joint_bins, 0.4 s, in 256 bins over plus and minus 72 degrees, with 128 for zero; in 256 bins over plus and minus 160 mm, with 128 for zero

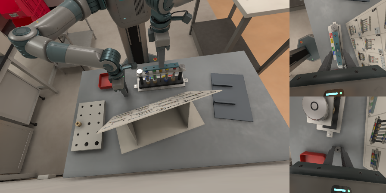R joints 102 41 -106 107 -83 80 -11, 587 -210 19, 0 0 -100, 97 -25 0, 26. L joints 108 14 -88 86 107 -97 -30, 599 -4 193, 0 0 -100, 97 -25 0, 42. Torso joints 575. Camera 992 -161 659, -47 6 -88, 32 94 -10

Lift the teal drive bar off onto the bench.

128 128 128 128 128 128 128 88 126 129 127 130 127 129 129 84 128
